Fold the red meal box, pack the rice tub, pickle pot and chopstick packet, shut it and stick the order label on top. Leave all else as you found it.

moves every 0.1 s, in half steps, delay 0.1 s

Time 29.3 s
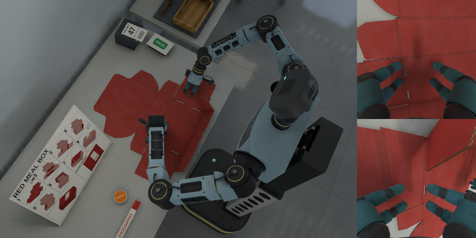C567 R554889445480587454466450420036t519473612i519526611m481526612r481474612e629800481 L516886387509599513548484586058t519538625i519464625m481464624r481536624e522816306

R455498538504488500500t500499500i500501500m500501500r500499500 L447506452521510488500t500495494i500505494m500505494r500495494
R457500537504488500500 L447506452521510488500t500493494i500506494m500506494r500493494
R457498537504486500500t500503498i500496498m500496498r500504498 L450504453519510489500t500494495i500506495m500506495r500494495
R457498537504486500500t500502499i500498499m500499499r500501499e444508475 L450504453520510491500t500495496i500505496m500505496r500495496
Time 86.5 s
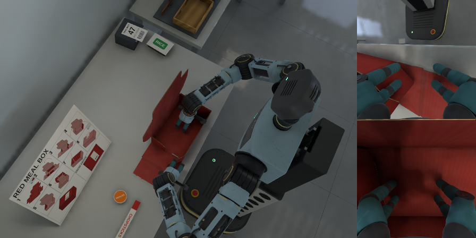C567 R551893409500600501450501413076t519454631i519546631m481545631r481454631e612833454 L535889345526589537457545422057t519537619i519463619m481463619r481537619e543804262

L489496589
Rm500510500 L503496581
L512498572m500500499
L524500562
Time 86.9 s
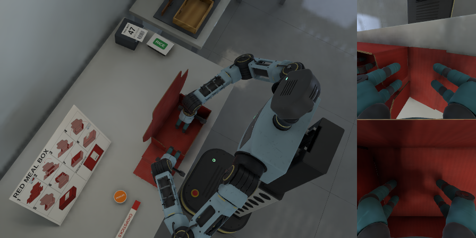C567 R551893409500600501450501413076t519454631i519546631m481545631r481454631e612833454 L533889360523589539456545422056t519537619i519464619m481464619r481537619e542817269

L539502551m500499500
Ri500496500 L552504534m500499500
L551504521
L538502510i500498500
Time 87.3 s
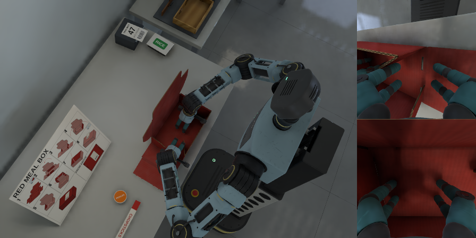C567 R551893409500600501451501413076t519454631i519546631m481545631r481454631e612833454 L538889369523589539456545422056t519537619i519464619m481463619r481537619e542823275

L509502495t500498500i500501500m500502500r500498500
L465502472t500495499i500507499m500508499r500492499
L430502448t500490497i500514496m500515496r500485496
Rm500510500 L410500429502498499500t500485494i500523491m500523491r500477491
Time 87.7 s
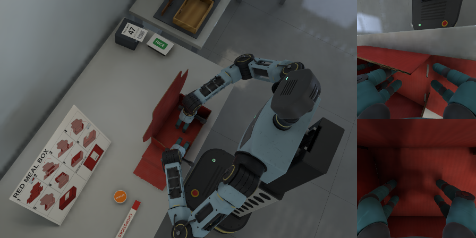C567 R551893409500600501450501413076t519454631i519546631m481546631r481454631e612833454 L540889368522589539456545422051t519534618i519467619m481467618r481533619e542822273

L401498421502494499500t500486494i500520491m500520491r500480491
L392498426502488499500t500487491i500519487m500519487r500482487
L384498436500484500500t500504497i500491498m500491498r500509498
L379500443500482500500
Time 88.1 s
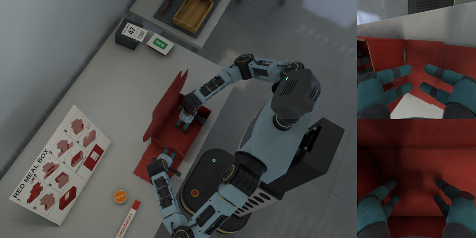C567 R551893409500600501450501413075t519454631i519546631m481546631r481454631e612833454 L523889355522589540459546421011t519517610i519489608m481490608r481511608e541814268

Ri500496501 L380500445503480501500t500506500i500488502m500488502r500512502
L378500446503480501500t500502499i500493500m500493500r500507500
L394500453501482502500
L431500468500488500500t500501500
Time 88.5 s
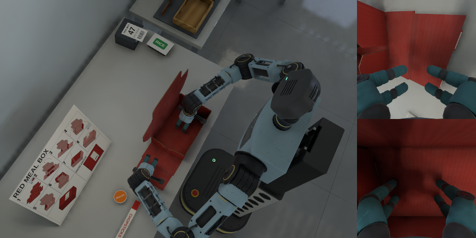C567 R551893409500600501450501413075t519454631i519546631m481546631r481454631e612833454 L503888347517588544468547418032t519524609i519476610m481476609r481524610e540813269

Ri500497501 L466500485
hold
hold
Rm500510499
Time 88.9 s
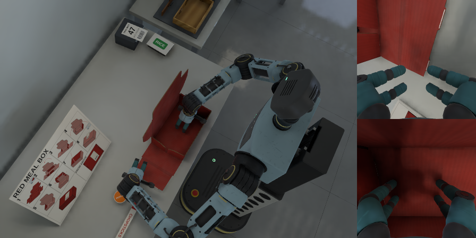C567 R551893409500600501451501413075t519454631i519545631m481546631r481454631e612833454 L497888344516588544471547417034t519525610i519475609m481475609r481525609e539813269

hold
L500518500
L500536500
L503542501
Rm500510500 L504538507
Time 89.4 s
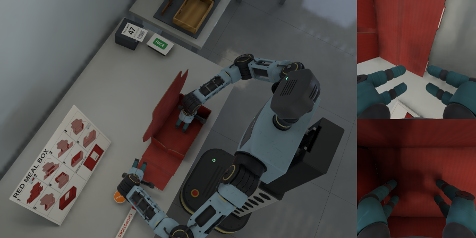C567 R551893409501600500450501413075t519454631i519546631m481546631r481454631e612833454 L497891344516588544471547416034t519525610i519475609m481475609r481525609e539815270

L506526510
L508516514
L507506512
L504500511
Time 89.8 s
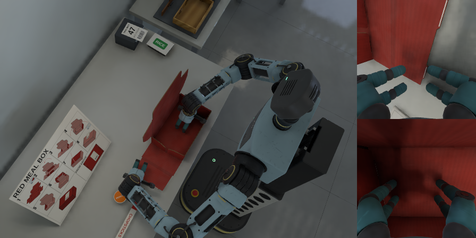C567 R551893409501600500451501413075t519454631i519546631m481546631r481454631e612833454 L498896345516588544471547417034t519525610i519475609m481475609r481525609e540818272

L501496506498500489500
L499492505499500475500
Ri500498501m500511500 L496490505498498460500
L496490505496498449500t500499499
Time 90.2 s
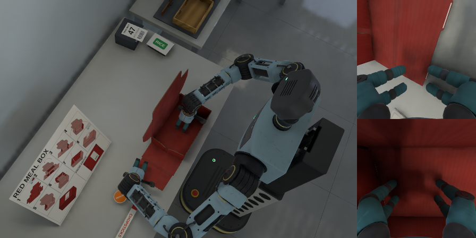C567 R551893409501600501450501413075t519454631i519545631m481545631r481454631e612833454 L498895346520588544474548416035t519526610i519475609m481475609r481525609e539819274

L497490506495498443500
L498488508493498444500
L503490510494514457500t500499499
L510494513495538475500
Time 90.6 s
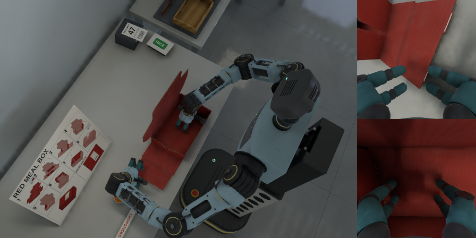C567 R551893409501600501450501413075t519454631i519545631m481545631r481454631e612833454 L498893346547578541491550414034t519525610i519475609m481475609r481525609e532824288

L518496515498560489500
L521498516498572497500
Ri500499501m500512500 L525496515506578506500t500499500
L526496513515578514500
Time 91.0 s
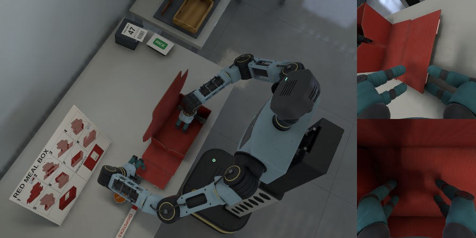C567 R551893409501600501451501413075t519454631i519545631m481545631r481454631e612833454 L500892346561575525472550418034t519525609i519475609m481475609r481525609e529824298

L523492512526554529500e507492457
L520490514534520543500
L516478516539484547500r500499499
Rm500513499 L517468520538462542500r500498498
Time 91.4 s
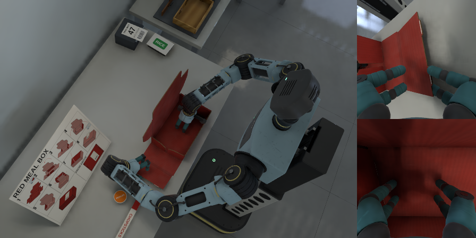C567 R551893409500600500451501413075t519454631i519545631m481545631r481454631e612833454 L503892347556582513441551438033t519524609i519475609m481475609r481527611e529823295

Ri500500501 L516470523530464529500r500497497
Ri500501500m500514499 L515480521t500501502r500495495
Lt500501503r500495495
Rm500513499 Lr500498498
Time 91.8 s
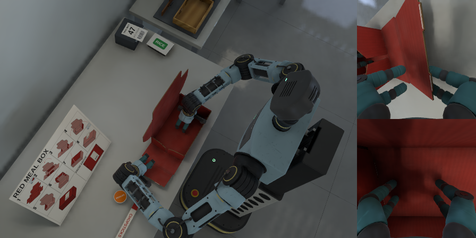C567 R551893409501600501450501413075t519454631i519545631m481545631r481454631e612833454 L505887350536586536442551437033t519524609i519475609m481475609r481526610e535818278

L497500499503498501500t500501500
Lt500500499
Lr500500501
Ri500498501m500511500
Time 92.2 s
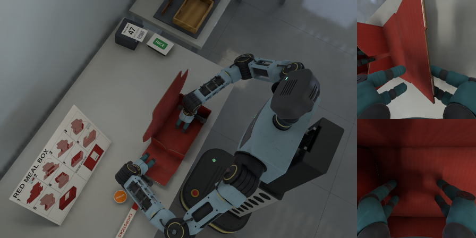C567 R551893410500600501450501413077t519454631i519547631m481547631r481454631e612833454 L505887351535586538442551436034t519525610i519475609m481475609r481524609e536818277

L504490502502490499500
L511466507505468497500
Ri500498501m500511500 L525440515508456493500
Rm500511500 L540416525515466489500
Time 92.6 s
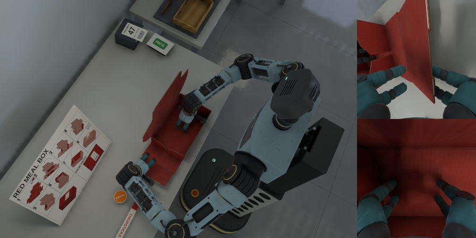C567 R551893409500600500451501413076t519454631i519546631m481546631r481454631e612833454 L505885351532585541447552433033t519525609i519475609m481475609r481526610e536817274

Ri500498501 L554404533523482484500
L566404545533494481500
L573408555540498477500t500501501i500499501m500499501
L578418563547500473500
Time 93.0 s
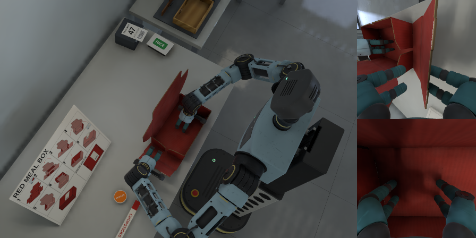C567 R551893409500600501450501413076t519454631i519546631m481546631r481454631e612833454 L513870356531578555461563433034t519525609i519475609m481475609r481525610e539808266

L579430572550502471500t500501501
L572446583554502469500r500501500e512538509
L559464581552500470500r500501500e515562521
L538486561550500471500e521572525
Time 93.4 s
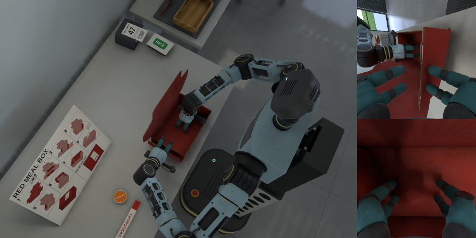C567 R551893409500600501450501413076t519454631i519546631m481546631r481454631e612833454 L528856370543551574474586455036t519526610i519474610m481474610r481525610e542811266

Rm500511499 L519506537542498476500t500501501m500499501r500501501
L507524517
Rm500510499 L502538503510500494500
L498544497497500502500
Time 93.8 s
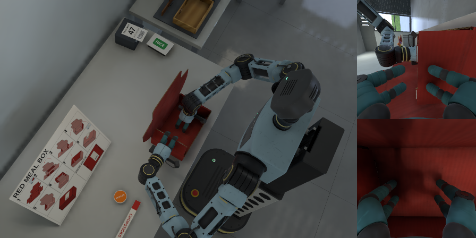C567 R551893409500600500450501413076t519454631i519546631m481546631r481454631e612833454 L532856376547530583485595474036t519527611i519474610m481474611r481526610e545819268

L493544492483500510500t500502502i500498502m500498502r500502502
L492538491465500520500t500503502
L491530489452500528500t500507505i500495505m500495504r500505504
L492522486444500530500t500504504i500495504m500496504
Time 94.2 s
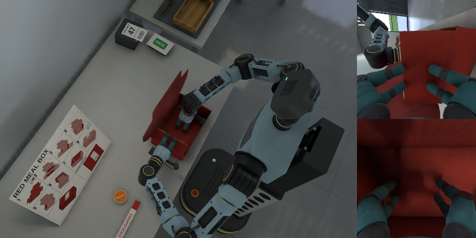C567 R551893409501600500450501413076t519454631i519546631m481546631r481454631e612833454 L532863375546538580481593467039t519528612i519472612m481472612r481528612e544820269

Rm500510500 L492518486445500529500t500508506i500492506m500492506r500508506
L490516487457498525500i500493505m500493505
Ri500497500 L489514488469498518500t500508507i500489509m500489509r500509508
Rm500509500 L490514487486500508500t500505506i500491508m500491508r500506507
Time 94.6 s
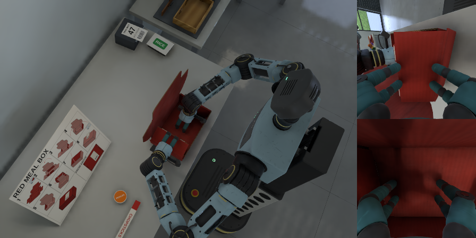C567 R551893409501600500450501413076t519454631i519546631m481546631r481454631e612833454 L530867373538566565467575442056t519536618i519463619m481463619r481534617e539813269

L491516489500500500500t500505508i500492510m500492510r500506509
L493518492514500492500i500496508m500496508
Ri500497501 L497520499517500490500t500499500i500502503m500503503r500500501
L504524511514500492500i500507500m500507500
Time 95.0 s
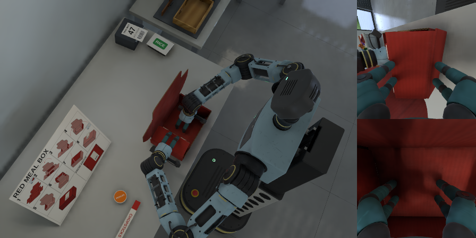C567 R551893409500600501450501413076t519454631i519546631m481546631r481454631e612833454 L529869371537568563466573441077t519542627i519449629m481449629r481542627e540813269

Rm500509500 L510526522498500501500t500496494i500503503m500503503r500496495
L514530529475500512500t500498502i500508503m500508503r500495501
L515534530454500524500t500495502i500516502m500515502r500491501
Ri500497501 L511536523440500532500t500492500i500521500m500521500r500486498
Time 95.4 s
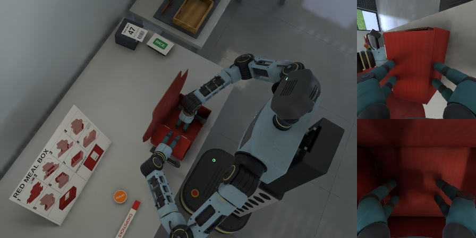C567 R551893409500600501450501413076t519454631i519546631m481546631r481454631e612833454 L531873373537569563466573440072t519539623i519451631m481451631r481539624e540816271

L504538514436500537500t500495497i500513499m500513499r500492497
L500538507442498536500t500499498i500503500m500504500r500497498
Ri500497501m500509500 L496538505451498531500m500499500r500501500
L496538500458500524500i500499500m500499500
